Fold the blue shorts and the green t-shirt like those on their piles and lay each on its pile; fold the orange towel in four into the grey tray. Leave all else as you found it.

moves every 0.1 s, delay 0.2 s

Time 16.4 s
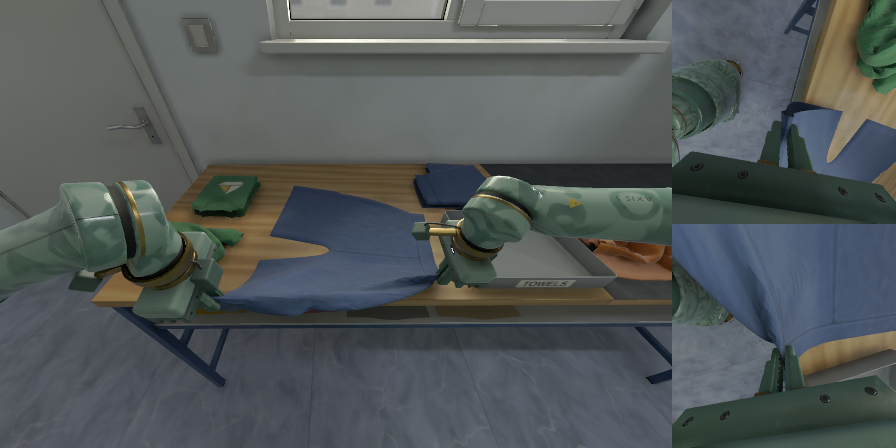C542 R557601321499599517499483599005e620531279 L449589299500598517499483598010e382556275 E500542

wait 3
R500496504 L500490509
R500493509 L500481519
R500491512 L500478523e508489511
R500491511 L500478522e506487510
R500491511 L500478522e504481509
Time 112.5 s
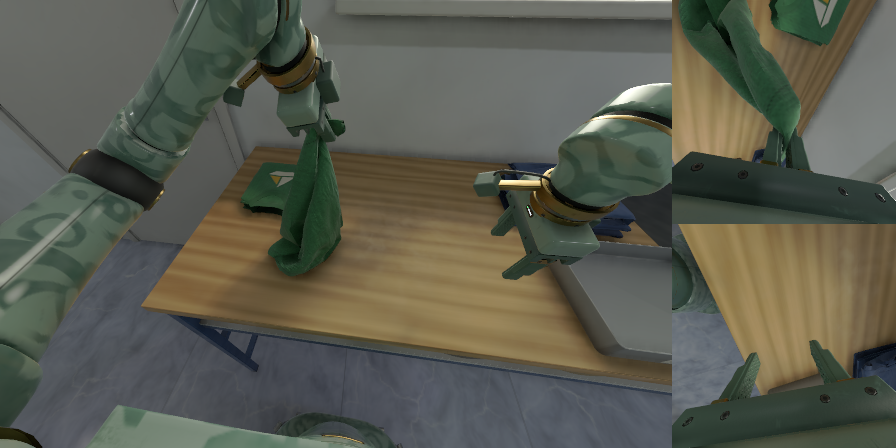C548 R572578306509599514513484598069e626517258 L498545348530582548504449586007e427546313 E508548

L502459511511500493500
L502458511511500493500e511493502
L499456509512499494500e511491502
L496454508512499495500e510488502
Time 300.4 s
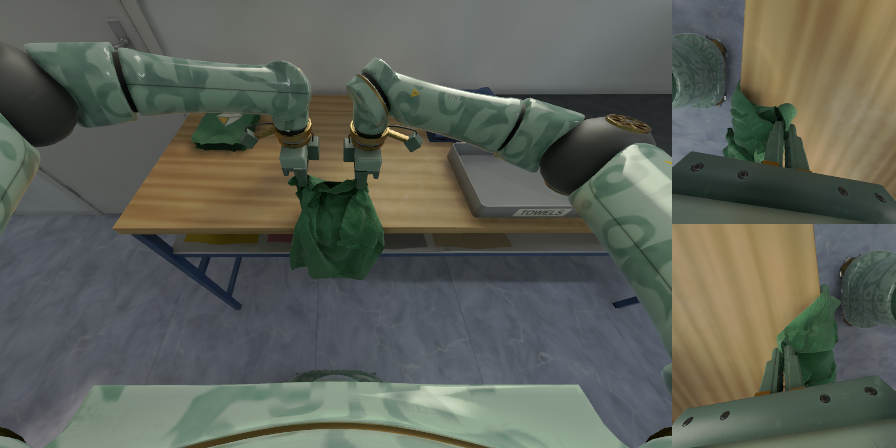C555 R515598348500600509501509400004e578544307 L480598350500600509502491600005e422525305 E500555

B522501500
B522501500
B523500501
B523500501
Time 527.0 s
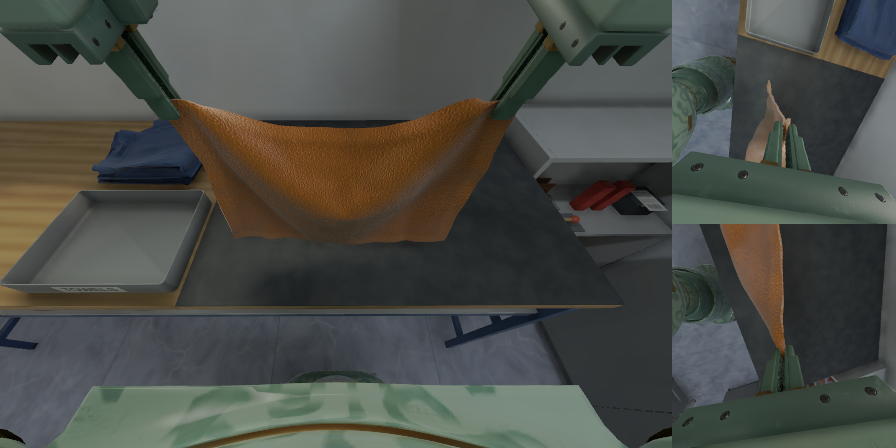C555 R547534314500598520499480598004e612494274 L454534313500598519499481598006e390495273 E500555

R504506481494500500500 L495506481495500500500
R505506481494500500500 L495507482495500500500
R505507482495500500500 L496507482495500500500
R504507483496500500500 L496506482495500500500
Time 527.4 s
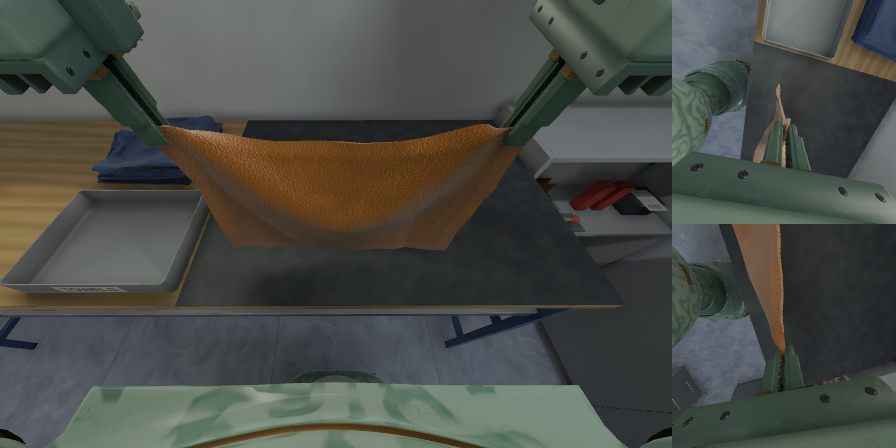C555 R549537306500599512499488599004e615496273 L452537305500599512499488599006e387495271 E500555

R503504489497500499500 L498503488
L499501496
R500499499499500500500
hold
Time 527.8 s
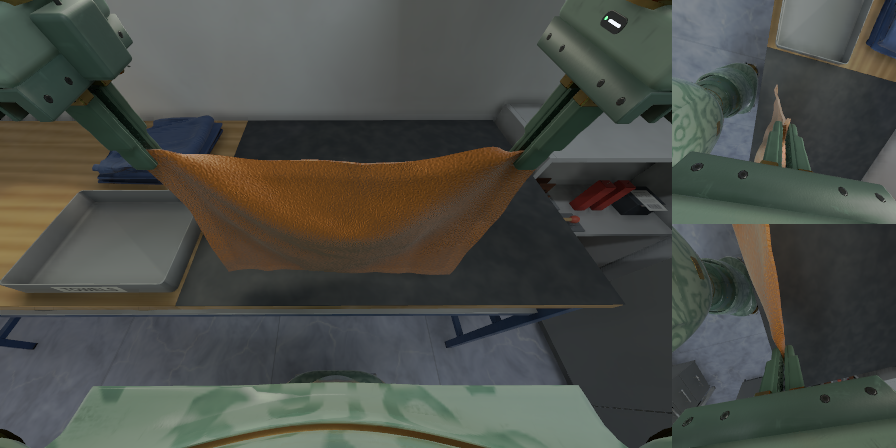C555 R551539301500600507499493600004e618498271 L451539299500600507499493600006e384496269 E500555

hold
hold
hold
hold
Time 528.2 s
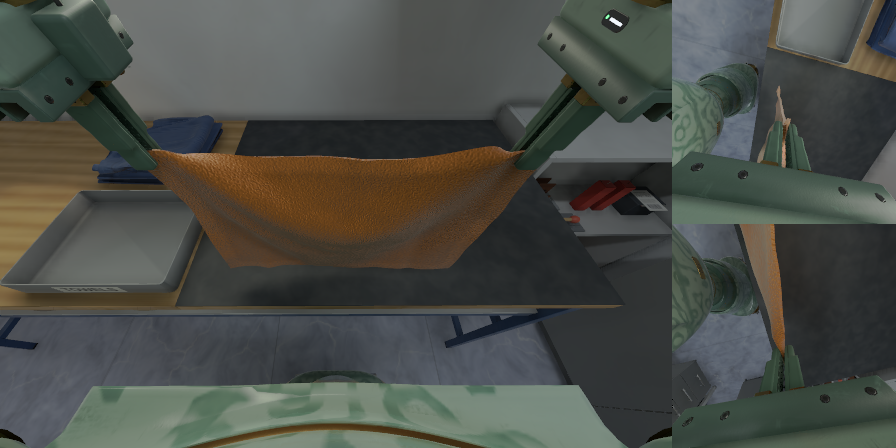C555 R551539300500600507499493600004e617497271 L451539299500600507499493600006e384496268 E500555

hold
hold
hold
hold
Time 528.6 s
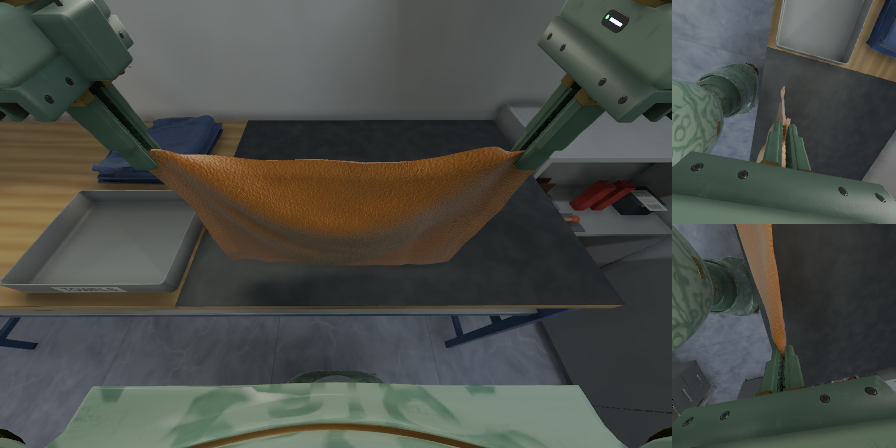C555 R551539300500600507499493600004e617497271 L451539299500600507499493600006e384496268 E500555

hold
hold
hold
hold
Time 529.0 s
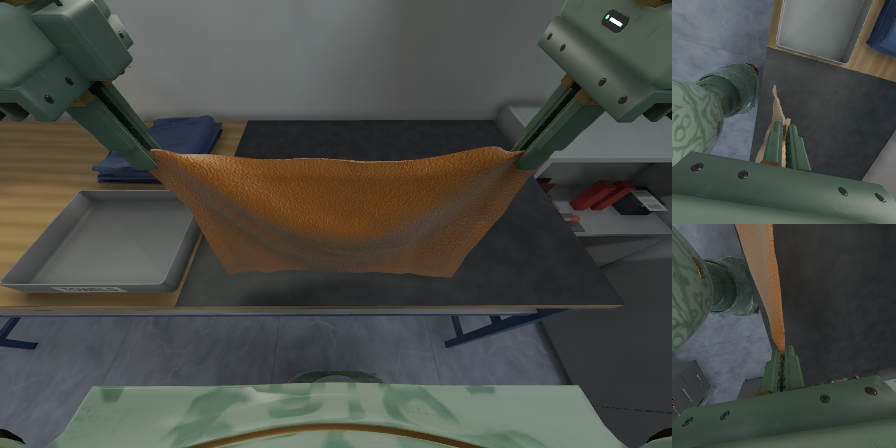C555 R551539300500600507499493600004e617497271 L451539299500600507499493600006e384496268 E500555

hold
hold
hold
hold
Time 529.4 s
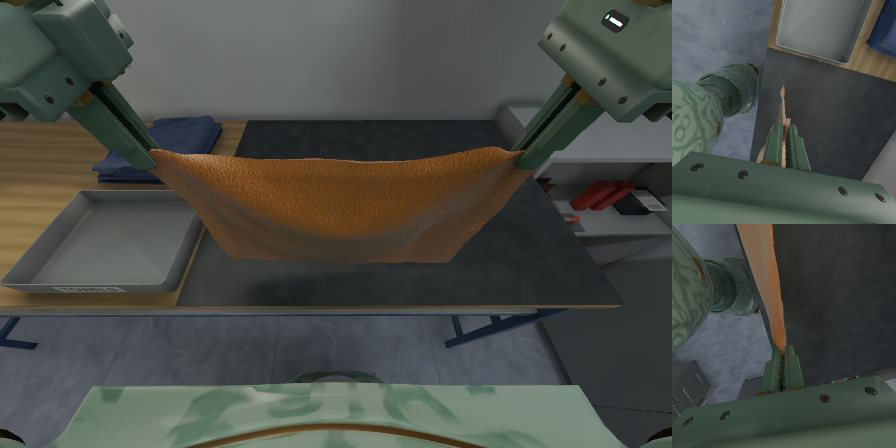C555 R551539300500600507499493600004e617497271 L451539299500600507499493600006e384496268 E500555

hold
hold
hold
hold
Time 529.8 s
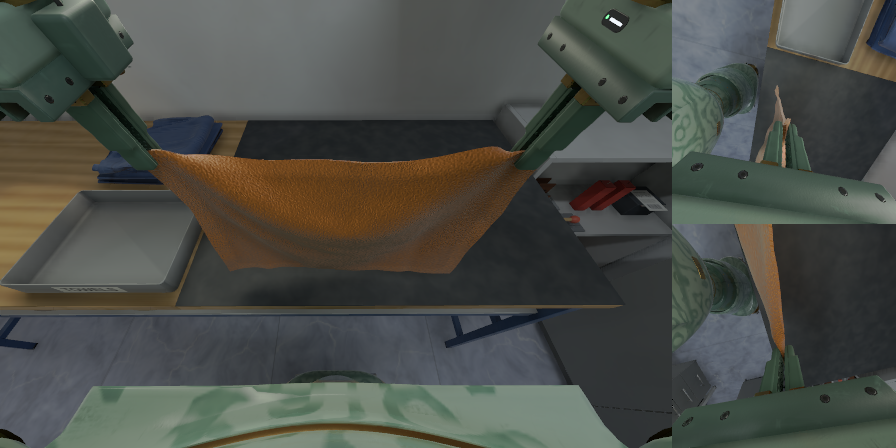C555 R551539300500600507499493600004e617497271 L451539299500600507499493600006e384496268 E500555

hold
hold
hold
hold
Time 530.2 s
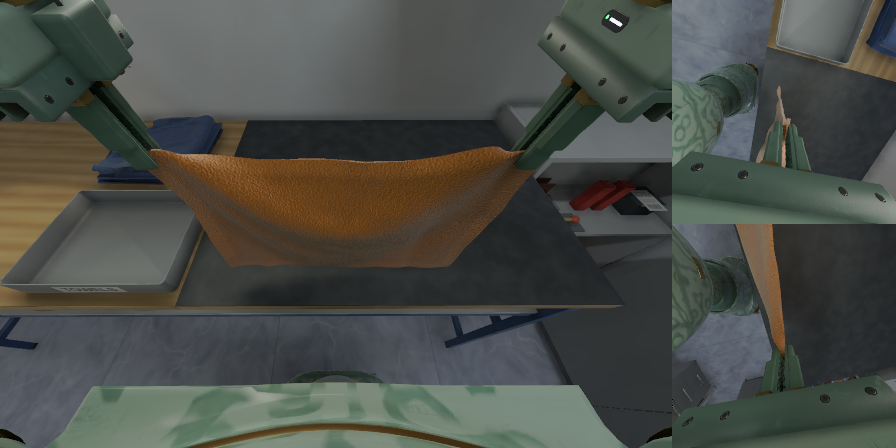C555 R551539300500600507499493600004e617497271 L451539299500600507499493600006e384496268 E500555

hold
hold
hold
hold
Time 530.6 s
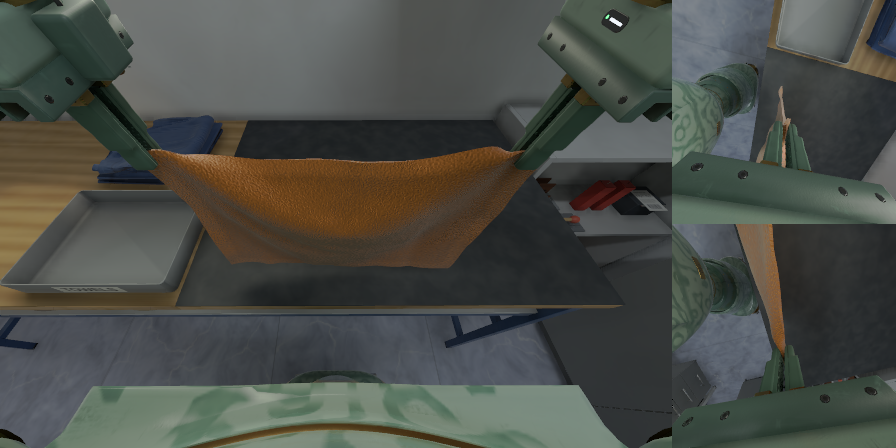C555 R551539300500600507499493600004e617497271 L451539299500600507499493600006e384496268 E500555

hold
hold
hold
hold
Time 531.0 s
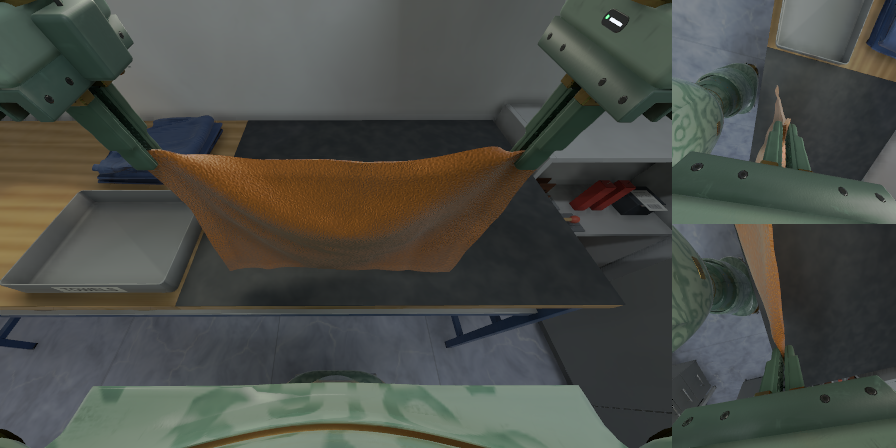C555 R551539300500600507499493600004e617497271 L451539299500600507499493600006e384496268 E500555

hold
hold
hold
hold
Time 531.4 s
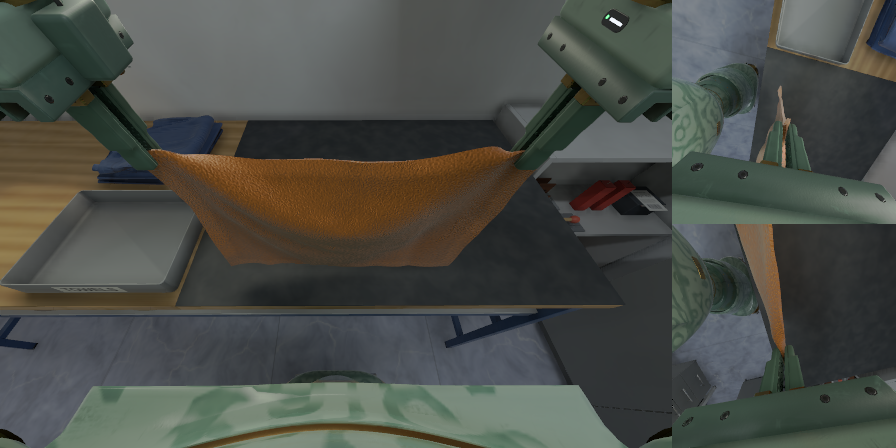C555 R551539300500600507499493600004e617497271 L451539299500600507499493600006e384496268 E500555

hold
R501509499499500500500 L499508499
R501518498 L499517498499500500500
R502521498499500500500 L498522498
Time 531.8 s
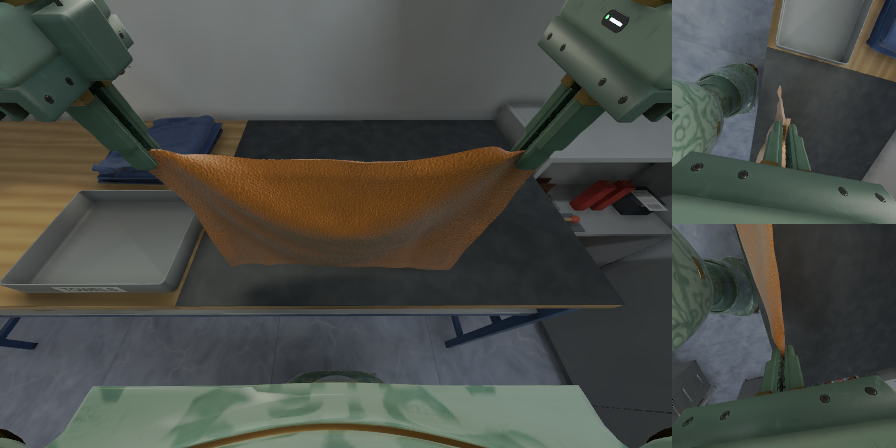C555 R551539300500600507499493600004e617497271 L451539299500600507499493600006e384496268 E500555

R502520499499500500500 L498521499499500500500
R501519506498500500500 L499519506499500500500
R500517514 L500517514498500500500
R500516520499500500500 L500516520
